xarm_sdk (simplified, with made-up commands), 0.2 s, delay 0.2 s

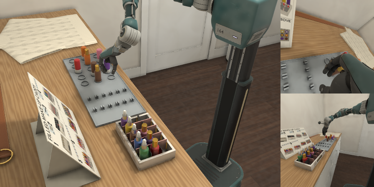R 495 -330 166, -1 0 -100, 45 -89 0, 27, tips 15 26 124, 23 67 125, 6 68 126, -10 40 66, -22 39 60. Base. Camera 1141 661 913, -52 -61 -60, -77 64 2
arm.set_servo_cartesian([495.4, -329.9, 166.2, -179.9, 0.5, 27.0])
arm.set_gripper_position(235)
arm.move_thumb(15.2, 25.9, 124.4)
arm.move_index(23.4, 67.1, 125.5)
arm.move_middle(6.5, 67.7, 125.6)
arm.move_ring(-10.1, 40.1, 65.9)
arm.move_little(-21.7, 39.4, 59.6)
base.move(0.0, 0.0, 0.0)

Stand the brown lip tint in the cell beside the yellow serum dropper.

arm.set_servo_cartesian([475.0, -432.1, 164.5, -180.0, 0.5, 27.0])
arm.set_gripper_position(232)
arm.move_thumb(15.4, 26.3, 124.4)
arm.move_index(23.3, 67.0, 125.5)
arm.move_ring(-10.1, 40.1, 66.0)
arm.move_little(-21.4, 39.5, 59.5)
base.move(-0.1, -0.1, 0.0)
